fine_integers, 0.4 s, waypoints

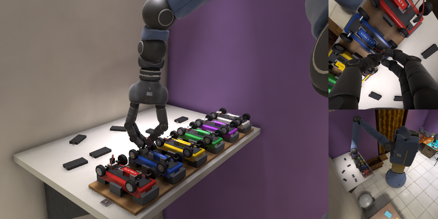R 383 -657 890, 7 9 -99, 100 -2 6, 0, tips 0 -13 176, 15 13 178, -15 5 176. Base. Camera 356 109 1231, -4 -95 -31, -100 3 3
38251,-65680,88954,-22315,-21825,-1667,0,0,-1313,17646,1517,1270,17790,-1517,468,17580,0,0,0

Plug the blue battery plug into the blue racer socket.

38282,-65588,88797,-22309,-21829,-1667,388,0,-1659,17653,1517,1594,17796,-1517,768,17580,-2,-1,1
